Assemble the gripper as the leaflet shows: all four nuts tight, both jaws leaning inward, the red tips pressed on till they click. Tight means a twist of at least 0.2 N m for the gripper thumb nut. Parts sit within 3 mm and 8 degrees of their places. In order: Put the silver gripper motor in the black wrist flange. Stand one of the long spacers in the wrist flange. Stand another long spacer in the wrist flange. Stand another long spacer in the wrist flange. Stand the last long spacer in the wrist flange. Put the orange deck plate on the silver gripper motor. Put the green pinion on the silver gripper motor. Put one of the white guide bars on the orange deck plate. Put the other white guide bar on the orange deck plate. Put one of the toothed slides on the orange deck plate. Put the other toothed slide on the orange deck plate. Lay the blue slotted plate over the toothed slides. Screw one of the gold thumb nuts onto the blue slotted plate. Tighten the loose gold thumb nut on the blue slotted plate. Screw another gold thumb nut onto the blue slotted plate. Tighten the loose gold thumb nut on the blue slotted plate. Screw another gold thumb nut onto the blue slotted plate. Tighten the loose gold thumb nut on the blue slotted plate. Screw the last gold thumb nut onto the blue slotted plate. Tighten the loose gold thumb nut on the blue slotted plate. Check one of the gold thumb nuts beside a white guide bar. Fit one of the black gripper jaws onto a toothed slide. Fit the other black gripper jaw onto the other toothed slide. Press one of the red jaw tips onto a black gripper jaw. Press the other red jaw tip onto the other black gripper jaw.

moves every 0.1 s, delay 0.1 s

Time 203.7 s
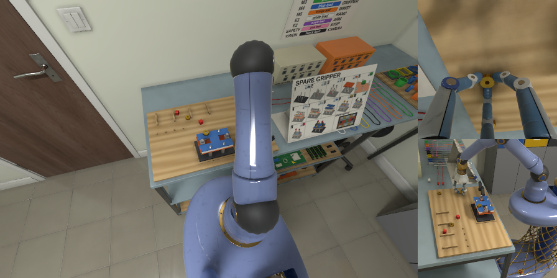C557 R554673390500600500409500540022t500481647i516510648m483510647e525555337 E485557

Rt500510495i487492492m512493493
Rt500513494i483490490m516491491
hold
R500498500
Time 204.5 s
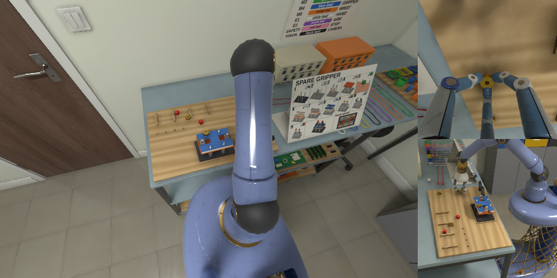C557 R554668390500600500409500540020t500482646i515509646m485509646e525553334 E485557

R491469494500490500500e493482481
R483467490500484500500t500509496i488493494m510494495
R476468485500478500500t500511495i487492493m512493493
R469471481499471500500t500512495i485491492m513492493
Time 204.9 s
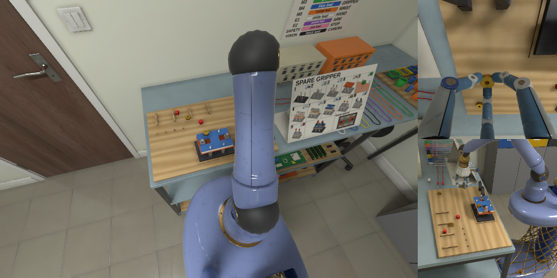C557 R547654385500600501402500518019t500482646i515509646m485509646e522543323 E485557

R464479477499466500500t500512494i484491491m514492492
R461487476499463500500
R461493475499463500500
R461497476499463500500
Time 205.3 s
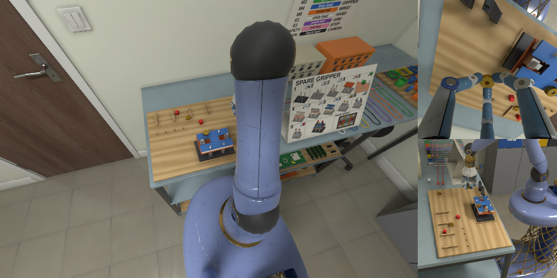C557 R531647375500600500407500464019t500482646i515509646m485509646e521535310 E485557

R462499477500464500500
R465500479500467500500
R472500482499474500500
R480500487499481501500i485490491
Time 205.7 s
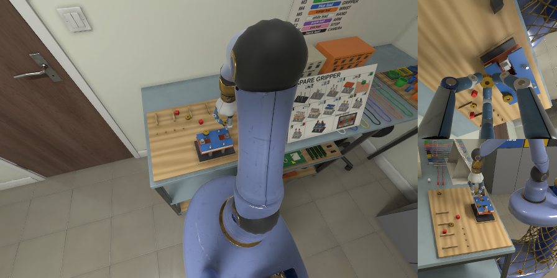C557 R516647366501600500434501425019t500482646i515509646m485509646e521532303 E485557

R488500493499488501500t500510496i487491493m512493494
R494500496500494500500t500508497i490492495m509494496
R497500498500498500500
R499499499m509494495
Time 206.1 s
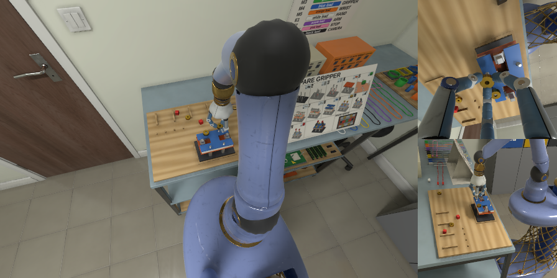C557 R512647363500600500444500417020t500481646i515509646m485509646e520531301 E485557

hold
hold
hold
R499503501
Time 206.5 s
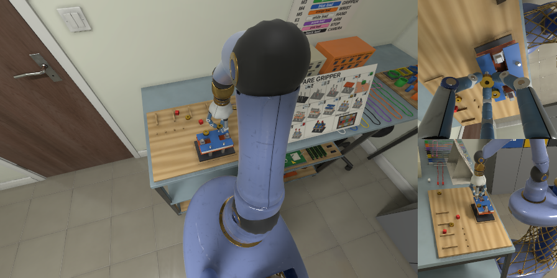C557 R512647363500600500444500417020t500481646i515508646m485508646e520531301 E485557

R499506501500500499500
R499508500
R500508500
R500507500
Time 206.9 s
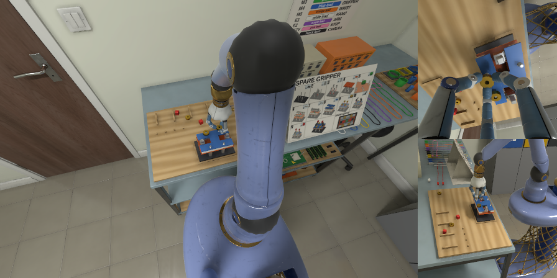C557 R512650363501600500444500417020t500481646i515508646m485508646e519532304 E485557

R500506500e495502504
R500505500
R500505500
hold
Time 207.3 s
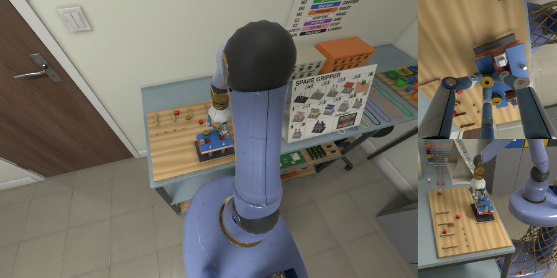C557 R512653363501600500444500417020t500482646i516509646m485508646e518533305 E485557

hold
R500501500500514501500t500511495i486491493m512493494
R500500500500530501500i487492493m511494494
R500500500500543501500t500512494i486491492m512492493
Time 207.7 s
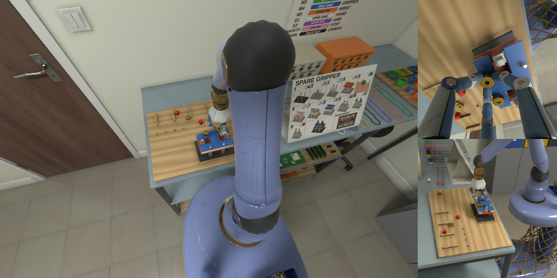C557 R512653363500600500427500432019t500482646i516508646m485509646e517533305 E485557

R501500500500551500500t500513494i484491491m514491492
R501500500500555500500t500514493i483491490m514490491
R500500500500556500500e487503499
R500500500500556500500t500513494
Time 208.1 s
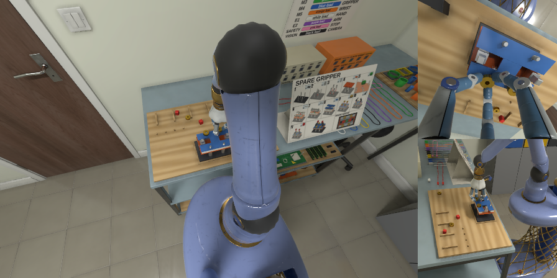C557 R512653364500600500400500506019t500482646i515509646m485509646e513534304 E485557

R500500500500556500500m514489492
R500500500500555500500
R500500500500556500500
R500500500500556500500e485504499
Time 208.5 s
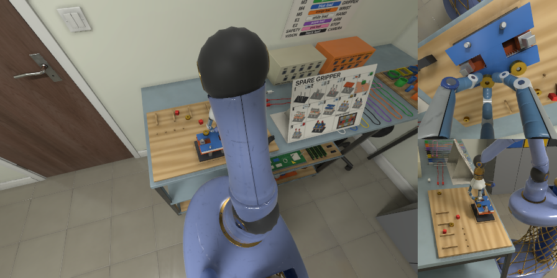C557 R512653364501600500439501579019t500482646i515509646m485509646e508535304 E485557

R500500500500556500500
R500500500500555500500
R500500500500556500500e482506498
R500500500500556500500
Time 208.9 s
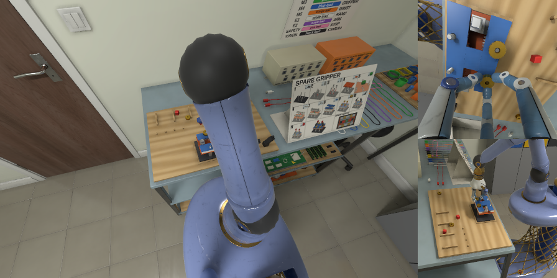C557 R512653364501600499519500598019t500482646i515509646m485509646e501537303 E485557

R500500499500556500500
R500500499500555500500e479509498
R500500499500556500500
R500500499500556500500
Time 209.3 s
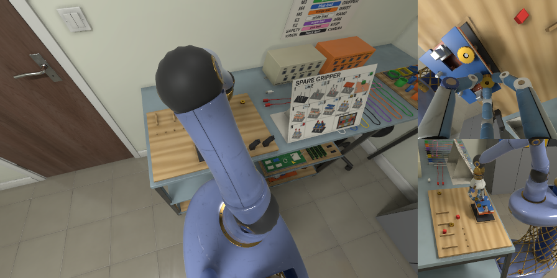C557 R513653364500600500587500550019t500482646i515509646m485509646e492541302 E485557

R500500500500556500500
R500500500500556499500e474516498
R500500500500554499500
R499500500500546500500
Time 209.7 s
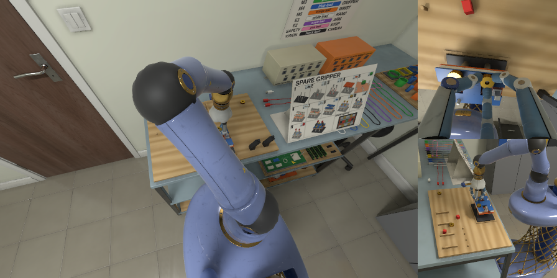C557 R513653364501600500595499468019t500482646i515509646m485508646e482547302 E485557

R500500500500536500500
R500500500500519500500
R500500500500506500500
Rt500512494i486490492m513491492
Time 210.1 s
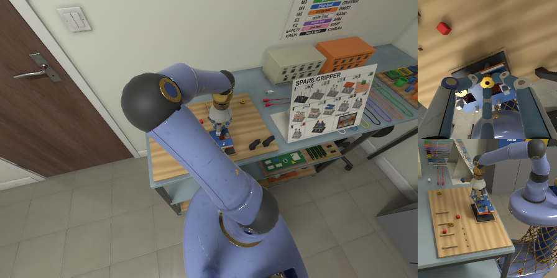C557 R513653364500600500579500438019t500482646i515509646m485508646e479550302 E485557

Rt500510495i488491493m512492493
Rt500507497i492494496m508495496
Rt500502499i497498499m503498499
Rt500499500i500501500m499500500
Rt500499500i501501500m499500500
Rt500499500m499501500
Rt500498500i501501500m499501500
Rm499501500
Rt500499500
R500499500500498500500i501500500m499500500
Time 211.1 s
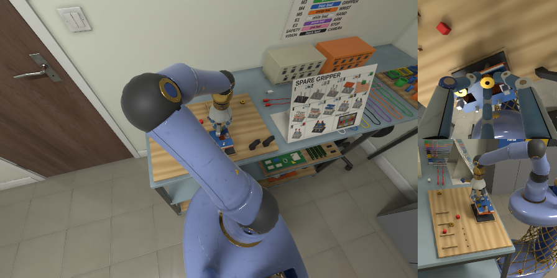C557 R513653364500600500579499439025t500479646i517511647m482510646e479550302 E485557

R500496500500486500500i502500500m499500500
R500494500500472500500t500499500m499501500e510490496
R500495500500459500500m499501500e515487497
R500498500500449500500e521485499
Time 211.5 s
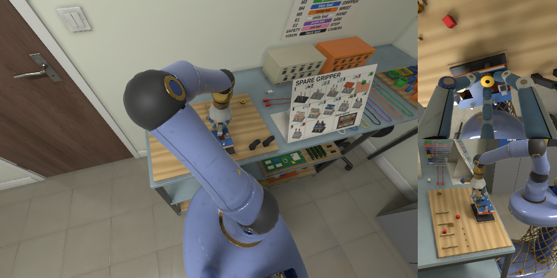C557 R513651364501600500593499464027t500478646i519511647m481511646e483546301 E485557

R501499500500445500500
R500500500500444500500
R499500500500445501500
R500499500500445500500e520489502
